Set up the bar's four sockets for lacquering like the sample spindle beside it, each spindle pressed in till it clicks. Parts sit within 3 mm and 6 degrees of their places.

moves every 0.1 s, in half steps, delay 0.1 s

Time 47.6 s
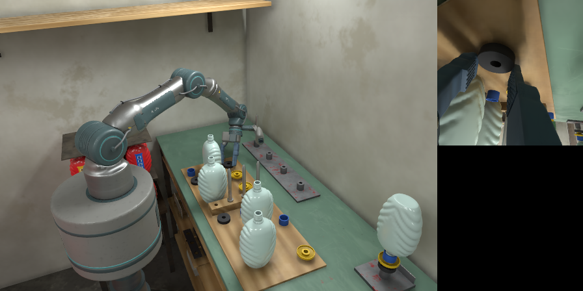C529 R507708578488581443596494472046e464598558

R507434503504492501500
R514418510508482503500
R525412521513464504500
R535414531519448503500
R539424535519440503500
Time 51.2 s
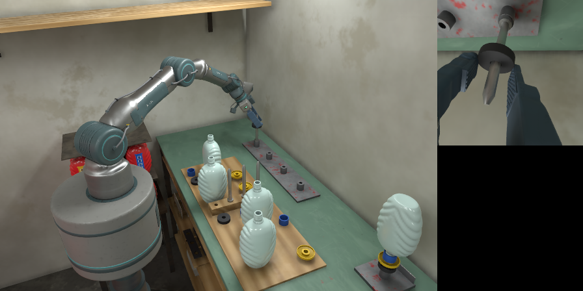C529 R545684634556583504500495600046e456591562

R497562496
R497544496
R497530496
R497512496
hold
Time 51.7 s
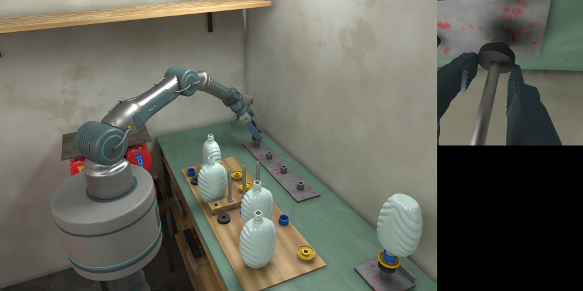C529 R544698634556582504500495600046e458599563

hold
hold
hold
R499496496500500500516
hold
hold
hold
R497496496
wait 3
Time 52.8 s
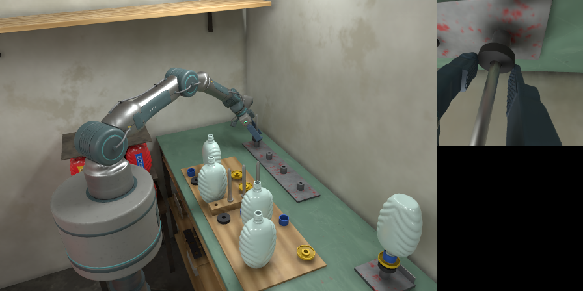C529 R544698634556583504500495600058e458599563

hold
hold
R497496496
R496492499
R490484499
R482472499
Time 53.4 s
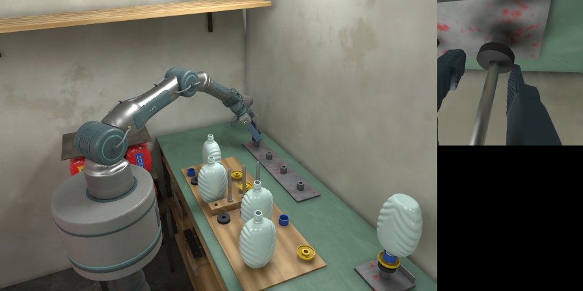C529 R544697635556583504500495600062e457598563

R473460494498500500500
R462450489
R452448475496502503500
R443454452493502505500
R438464430489502510500
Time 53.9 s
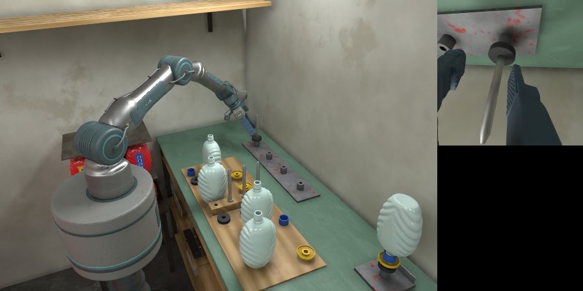C529 R534687630555583502501498600062e452582561

R433468415488504512500
R436470404488508512500
R441472397489512510500
R448474392493516509504
R456474389495522509500
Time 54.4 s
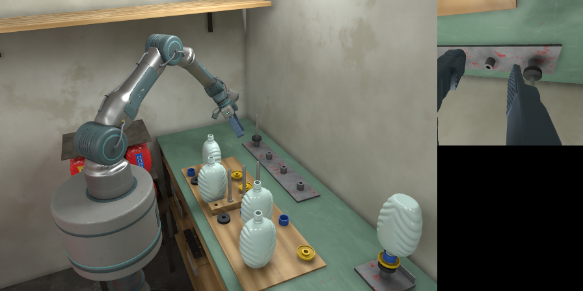C529 R517679604547588490509506599062e445561552

R468476385497530508507
R481482381501540506500
R497492381505550503500
R514502385508560503500
R529516389508564501500
